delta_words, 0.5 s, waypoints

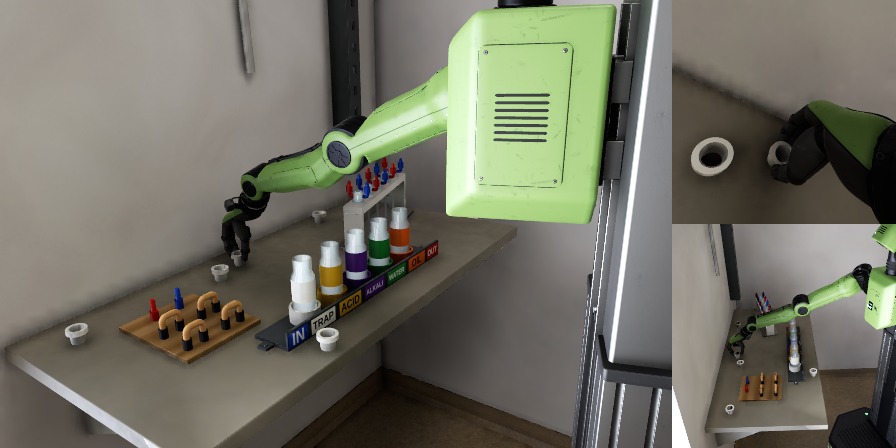R -258 533 1340, 0 100 0, -63 0 78, 33, tips 15 23 124, 24 71 125, 6 71 125, -10 40 62. Base. Camera 1344, -1 33 94, 100 4 0

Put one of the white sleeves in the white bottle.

R right 1 up 21 tipaway 0 close 15t501521494i499489497m500487496r500501495 B500500500
